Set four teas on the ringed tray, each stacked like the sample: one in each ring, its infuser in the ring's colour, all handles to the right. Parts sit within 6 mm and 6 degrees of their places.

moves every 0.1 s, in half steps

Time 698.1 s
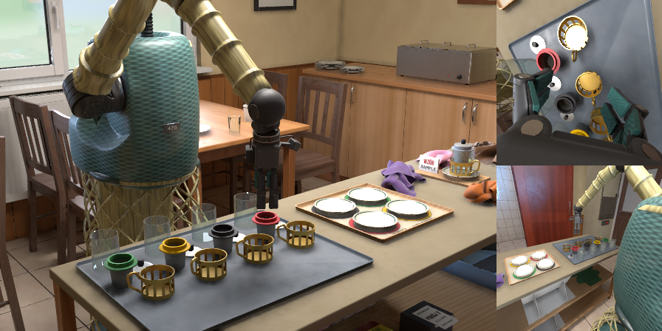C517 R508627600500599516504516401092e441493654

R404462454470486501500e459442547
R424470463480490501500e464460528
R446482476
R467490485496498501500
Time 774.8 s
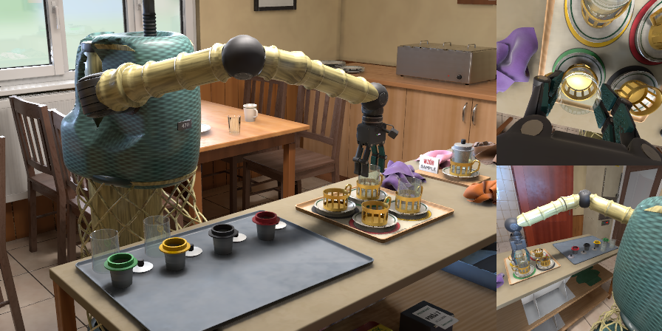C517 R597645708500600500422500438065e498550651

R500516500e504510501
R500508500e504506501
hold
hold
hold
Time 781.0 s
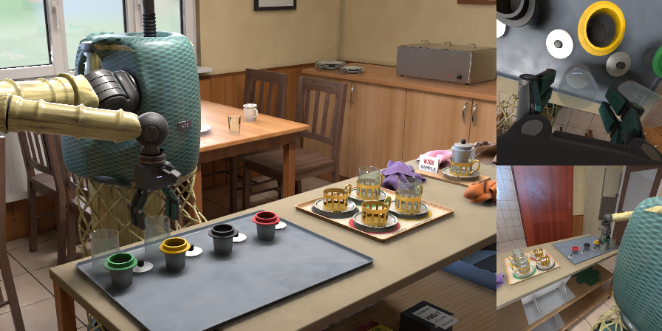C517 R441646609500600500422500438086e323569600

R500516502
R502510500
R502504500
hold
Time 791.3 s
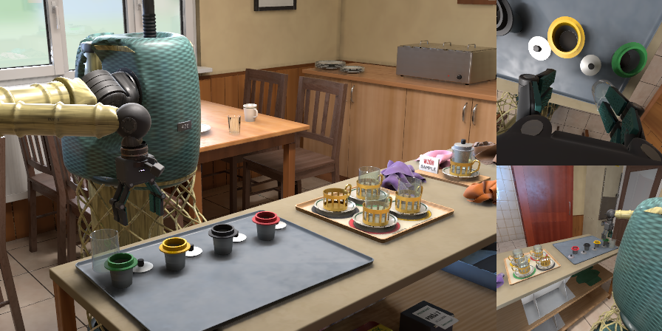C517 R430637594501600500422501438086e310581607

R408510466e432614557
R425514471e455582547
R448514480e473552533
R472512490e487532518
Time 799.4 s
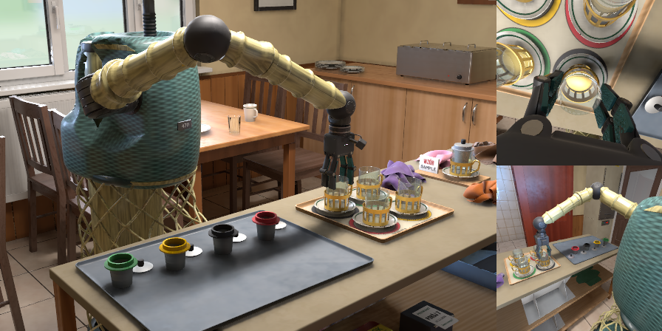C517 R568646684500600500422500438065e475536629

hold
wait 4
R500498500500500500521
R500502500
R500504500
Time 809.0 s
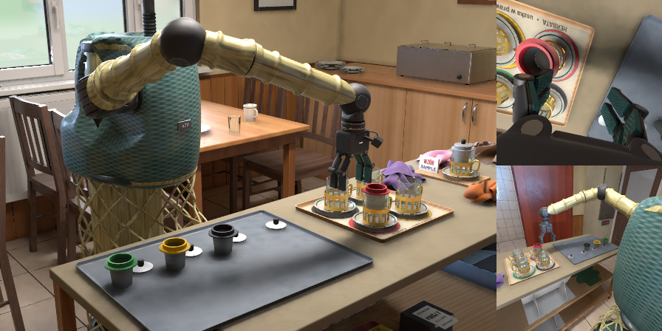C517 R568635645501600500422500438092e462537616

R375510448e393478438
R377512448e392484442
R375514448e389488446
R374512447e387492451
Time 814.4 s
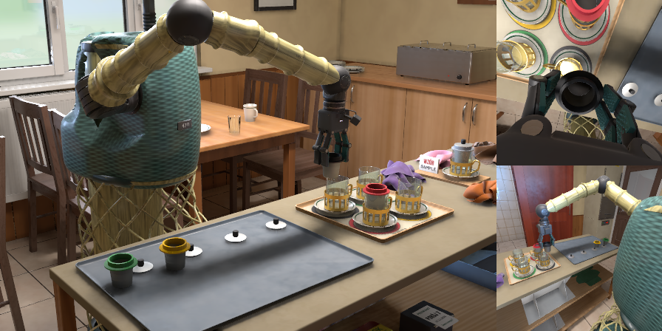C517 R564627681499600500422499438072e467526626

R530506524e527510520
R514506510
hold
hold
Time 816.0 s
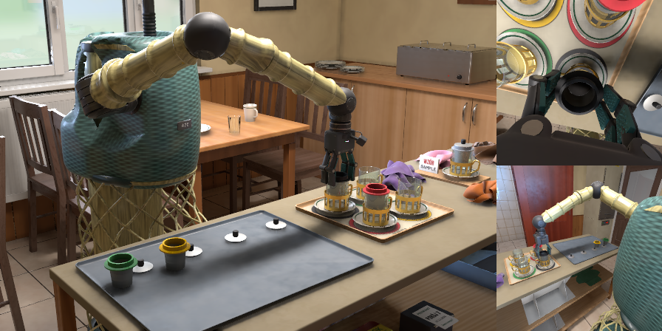C517 R569644685500600500422500438075e476534630

hold
hold
hold
hold
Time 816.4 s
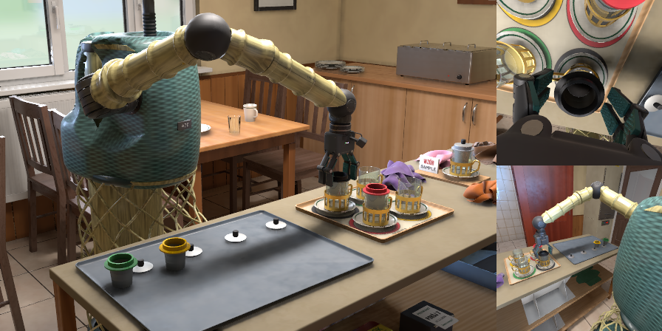C517 R569645685500600500422500438092e476535630

hold
R500488500
R498476498
R491460491e478480489
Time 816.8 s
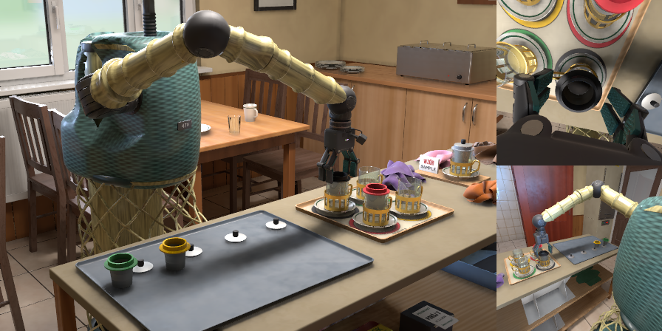C517 R568641685500600500422500438092e475533630

R477450481e464474479
R449456457e439470461
R421472433e417472444
R405490420e405480434
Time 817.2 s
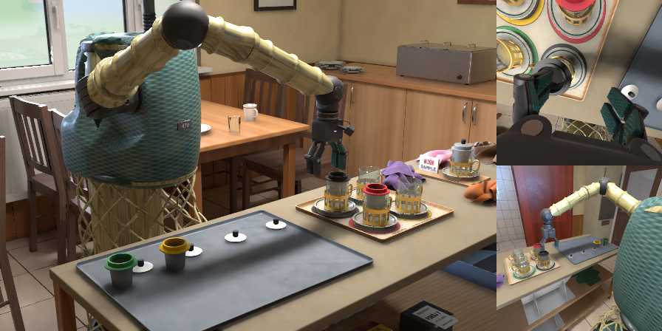C517 R556634674500600500422500438092e462527622

R402498414e399486433
R400508414e397492437
R400510414e394498440
R400512414e390500444
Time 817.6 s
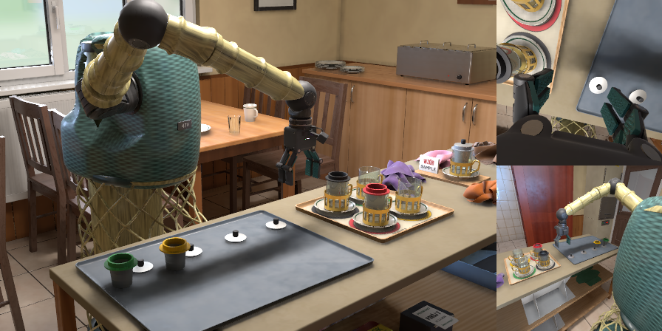C517 R534635656501600500422501438092e440525608

R397512413e387506449
R397512413e383510451
R400512414e384514457
R400512414e381516464
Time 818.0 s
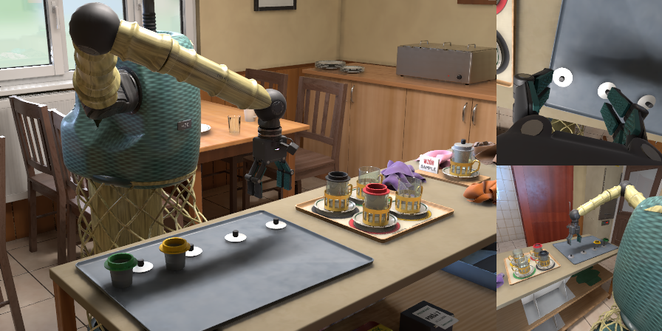C517 R513637637501600500422500438092e414527598

R400512414e376522469
R397512413e372526473
R397512413e371530479
R399512412e372534485
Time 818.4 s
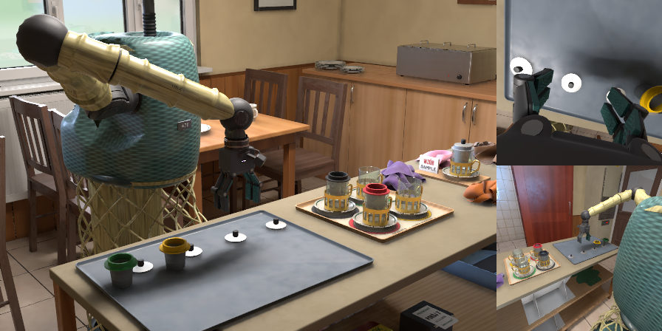C517 R491640618501600500422501438092e387533592

R400514414e375538493
R400514414e374542499
R400514416e379546504
R402516418e386550509
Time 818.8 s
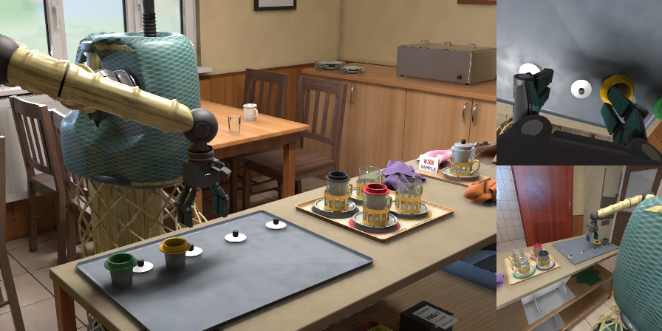C517 R469643600501600500422501438092e359543592

R411520425e399552512
R430522440e423548510
R453520459e451532508
R474516478
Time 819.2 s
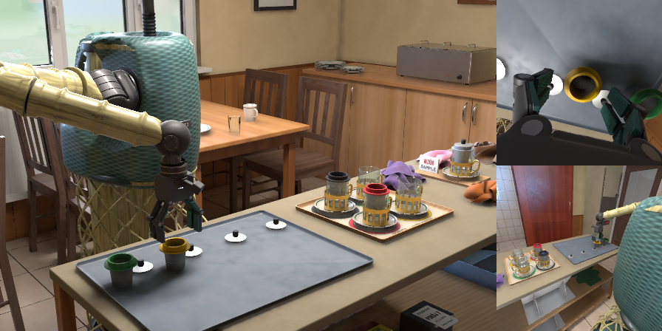C517 R456647589501600500422500438092e342553594

R489510492
R495504497
R500502498500500500500
hold
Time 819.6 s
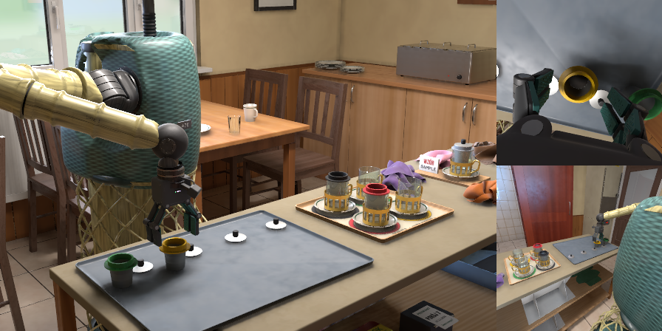C517 R455648588500600500422500438092e340554595

hold
R500498502
hold
R500498502
hold
R503498504
hold
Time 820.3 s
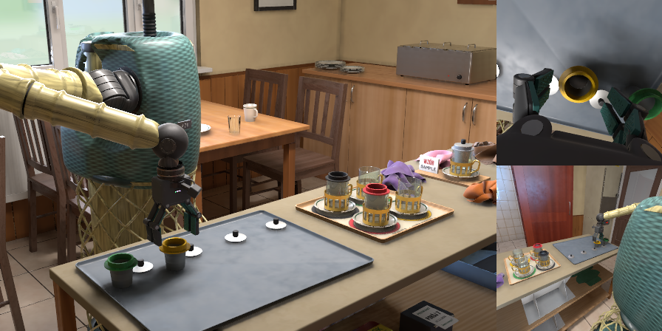C517 R455648588500600500422500438092e340554595

hold
hold
R502512502
R504524501
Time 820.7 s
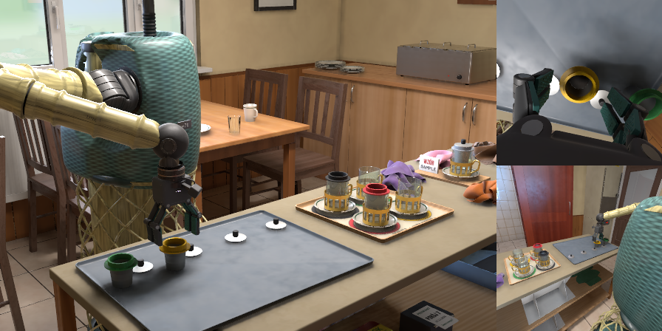C517 R455649588500600500422500438092e341554594

R502528502
R502526500
R500522500
R500516502
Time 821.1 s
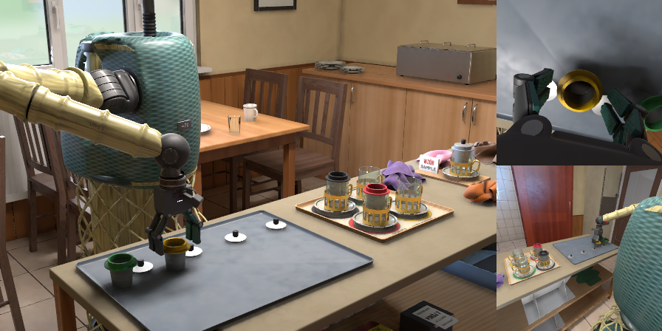C517 R456655588500600500422500438092e343554593

R500510502
R500506502
hold
hold
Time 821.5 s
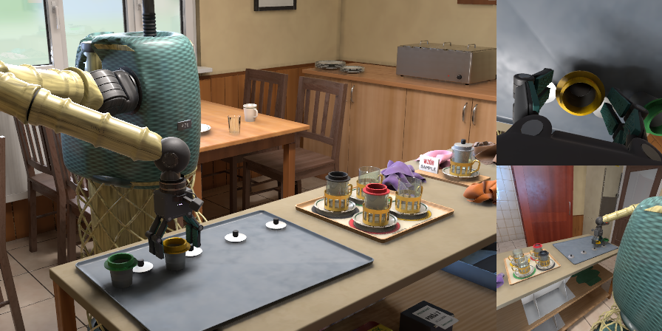C517 R456656588500600500422500438092e344554593

R500498500500500500476
hold
hold
R500500502
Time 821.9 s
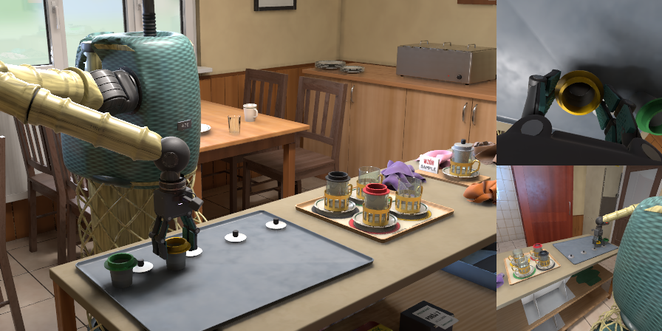C517 R455656588500600500422500438072e344554593

hold
hold
R502490502
R507478503
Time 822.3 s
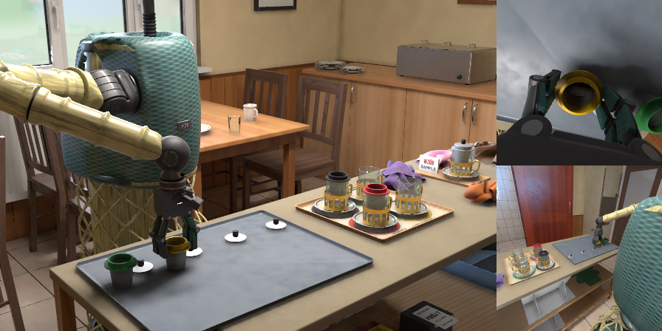C517 R456655588500600500422500438072e343554593

R522456513e510484500
R542440524e532470497
R571438540e568448494
R595446552e598438491
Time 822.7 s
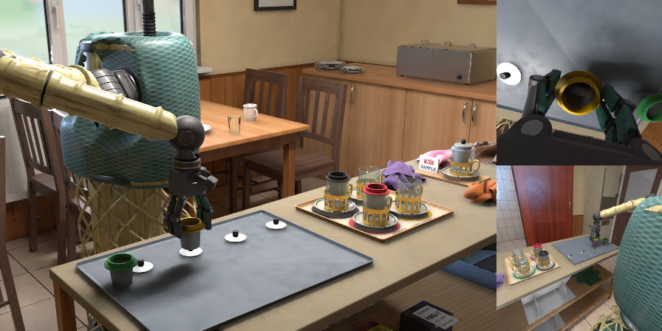C517 R464645593500600500421500438072e351547593

R608458558e614442493
R613468562e623448497
R613476564e628454503
R613480564e627462507
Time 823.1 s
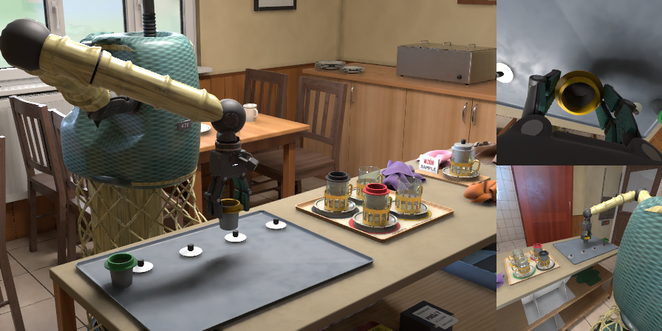C517 R491637607499600500422499438072e377535592

R615482563e623468511
R615482563e622476516
R613482564e619480522
R613484564e617484526
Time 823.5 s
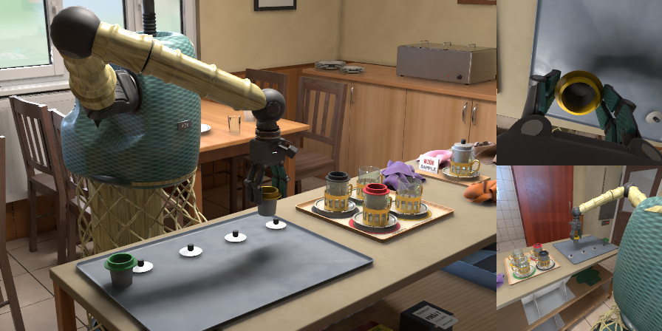C517 R515633621499600500422499438072e405529595

R613482562e616488531
R615482563e615490537
R613482564e609496540
R613482564e608500544
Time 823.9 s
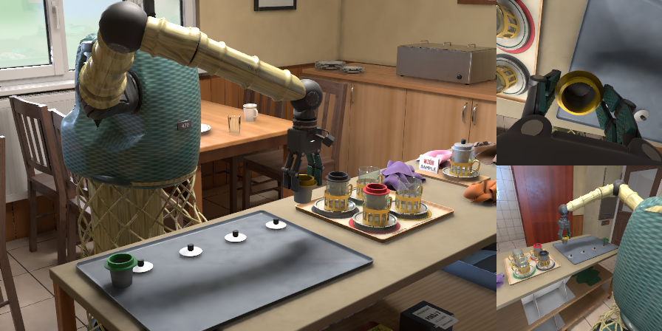C517 R540629634499600500422500438072e430527603

R615482561e607502548
R615484561e603506553
R615484561e602510557
R615480563e601514561
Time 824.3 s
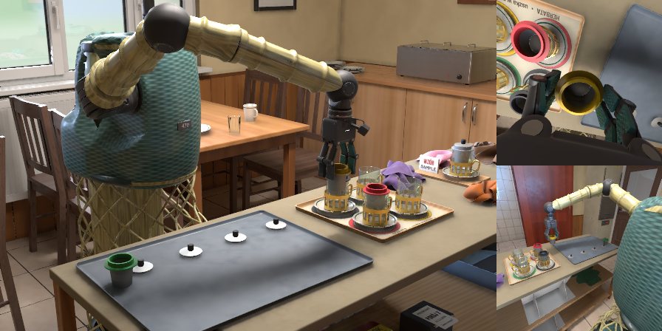C517 R565626648499600501422500438072e453528614

R613482562e597518564
R613482562e596522568
R615484561e594526574
R615482561e593530581
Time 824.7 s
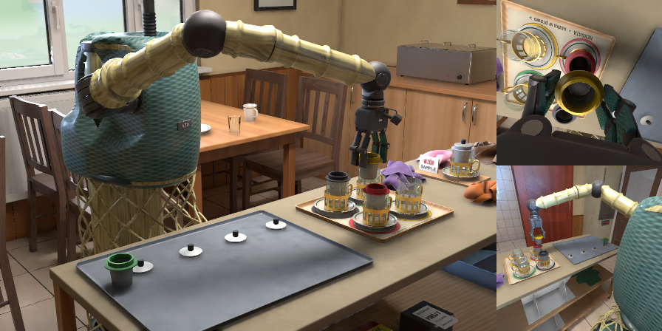C517 R589622661499600501422500438072e474533629

R615486561e592538587
R615492561e589546593
R610504558e586554598
R599514552e578558597
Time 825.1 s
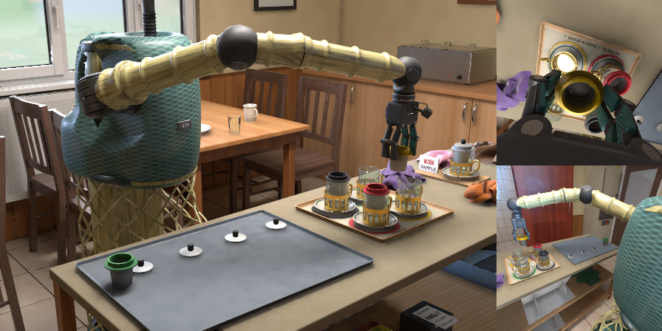C517 R613621674499600501422500438072e494543649

R573528537e558554576
R544536522e535544545
R519528505e515524518
R506516497e505510503
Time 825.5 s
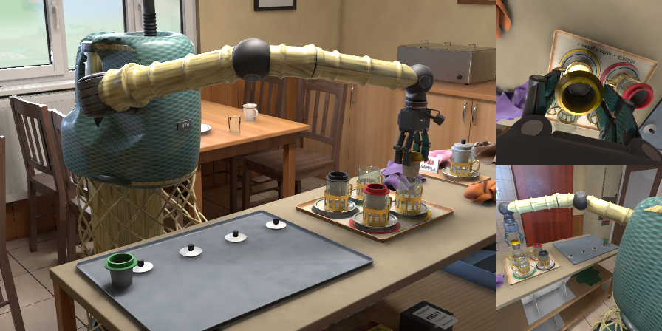C517 R621627678499600501422500438072e504553661

R502506498e500506498
R500502500
hold
hold
hold
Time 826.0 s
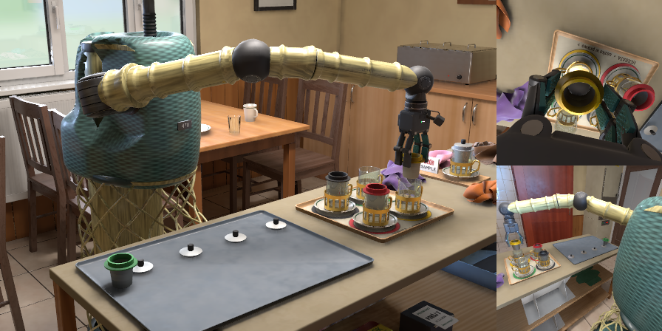C517 R622628678500600500422500438072e504553661

hold
R500500498
R500502498
hold
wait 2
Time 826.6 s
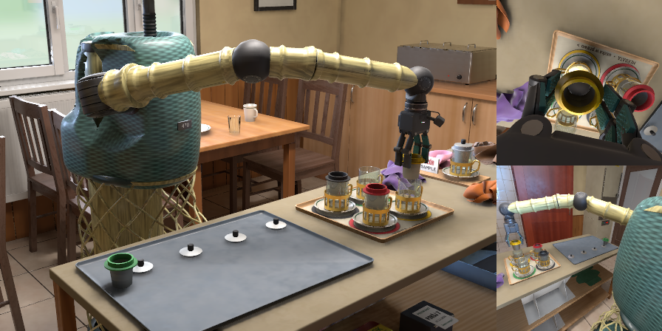C517 R622628678500600500422500438072e504554661

R496508503
R494522503498500500500
R496538501
R498548500
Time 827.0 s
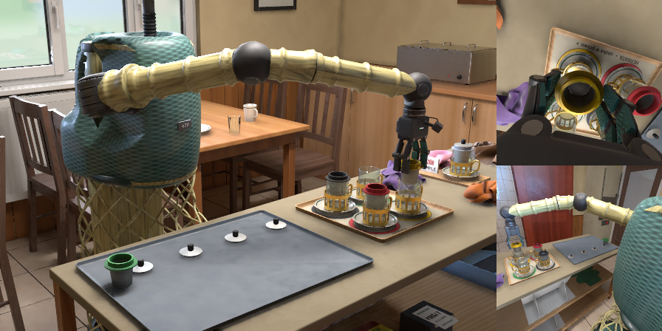C517 R621634678500600500422500438072e504555660

R500548500
R500540500e501524494
R500532500
R500526500
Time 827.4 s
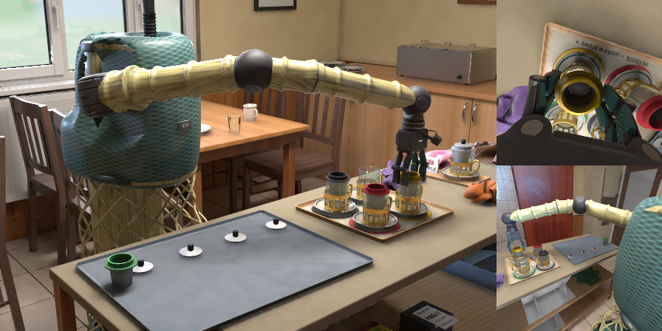C517 R621643678500600500422500438072e505560660

R500516500
R500508502500500500520
hold
hold
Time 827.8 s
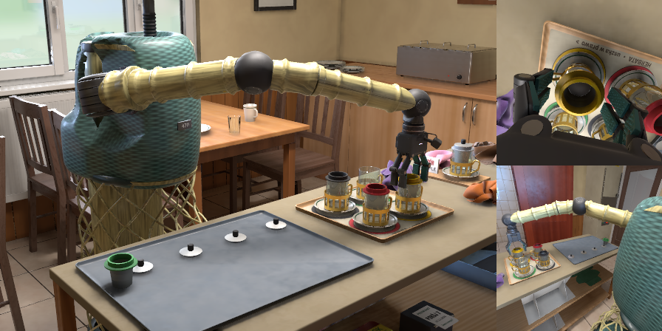C517 R621644678500600500422499438092e505561660

R500500500
R498500500
hold
hold
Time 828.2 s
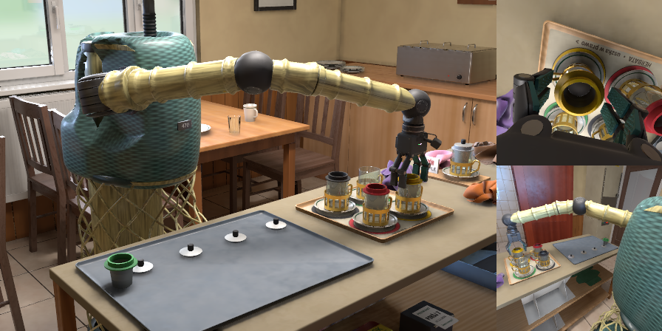C517 R621645678500600500422500438092e505561660

R500488500
R498474498
R487456494
R471448484
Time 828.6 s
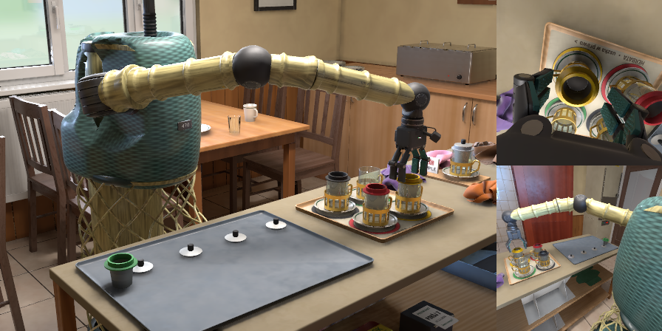C517 R619638677500600499422499438092e504557659

R440454463e447442429
R409470445e426438402
R389484434e413438394
R384496433e406446399
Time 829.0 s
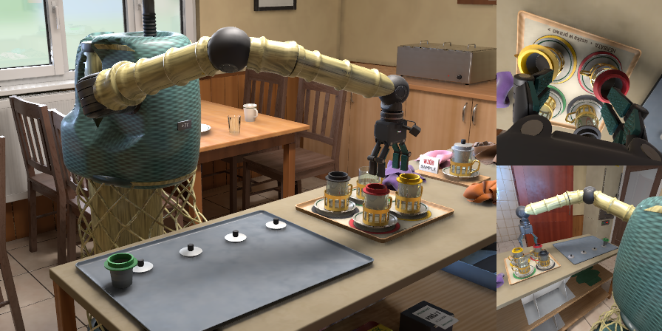C517 R599633666501600499422500438092e489544641

R384502433e407458407
R382506431e404462414
R382508431e403466422
R382508431e402474426
